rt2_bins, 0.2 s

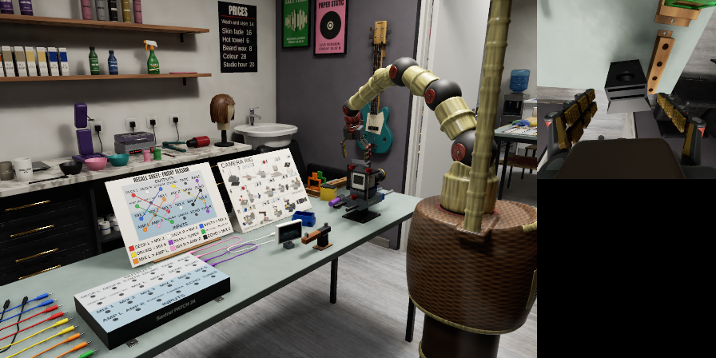R 683 -488 182, 3 -34 -94, 100 3 2, 114. Base. Camera -240 1340 629, 61 -74 -27, -77 -64 -1

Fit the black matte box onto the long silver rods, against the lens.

0 129 128 124 128 131 138 35 128 128 128
